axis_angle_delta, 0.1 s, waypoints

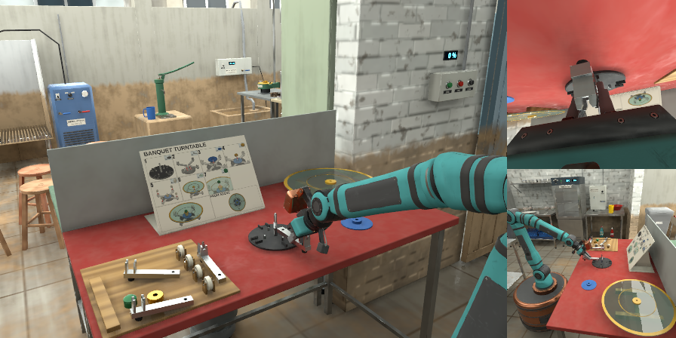R 574 88 52, 68 14 -72, -20 98 0, 22. Camera -443 540 626, 91 -29 -30, -31 -95 -3

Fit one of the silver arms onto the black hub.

position: 0.0 0.0 -0.3; rotation: -0.03 0.92 -0.40 0.1; gripper: 0.9
